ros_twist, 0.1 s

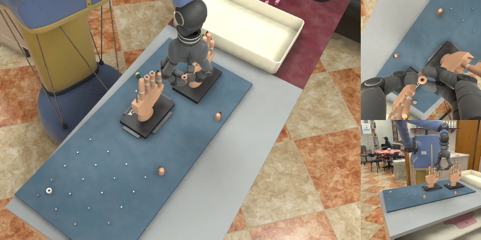R 740 59 214, 1 1 -100, -61 -79 -1, 5, tips 0 -16 158, 15 10 160, -15 14 160. Camera 1225 -416 1101, -37 36 -85, 63 78 6

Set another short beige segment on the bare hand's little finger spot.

twist: {linear: {x: -0.054, y: -0.198, z: 0.107}, angular: {x: 0.00, y: 0.01, z: -0.10}}
gripper: {position: 0.000}
thumb: {thumb_x: 0.000, thumb_y: 0.000, thumb_z: 0.000}
index: {index_x: 0.000, index_y: 0.000, index_z: 0.000}
middle: {middle_x: 0.000, middle_y: 0.000, middle_z: 0.000}
